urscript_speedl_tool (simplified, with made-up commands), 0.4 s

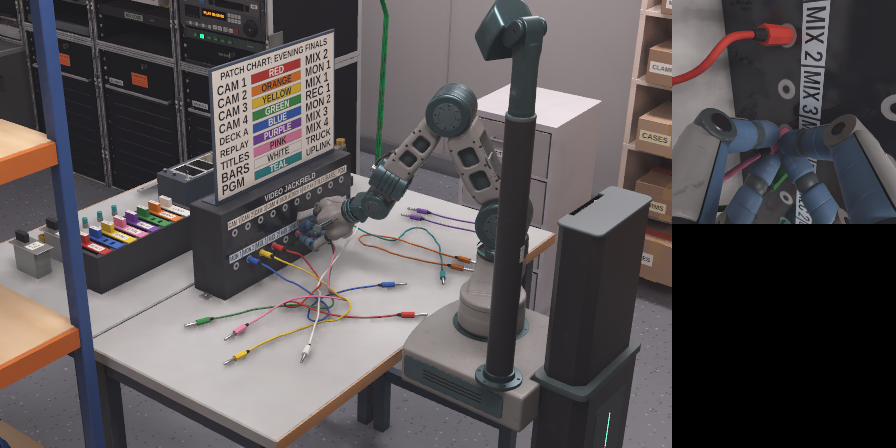R -70 1075 2229, -66 55 52, 13 -59 80, 8, tips 0 -18 156, 8 0 152, 0 9 152, -18 0 156. Base. Camera 2016, 0 43 90, 100 0 0

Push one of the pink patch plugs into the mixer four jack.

speedl(in_tool([0.007, 0.007, 0.017, 0.00, 0.00, 0.00]), a=5)
rq_move(255)
set_thumb([0.000, 0.000, 0.000])
set_index([0.000, 0.000, 0.000])
set_middle([0.000, 0.000, 0.000])
set_ring([0.000, 0.000, 0.000])
set_base([0.000, 0.000, 0.000])
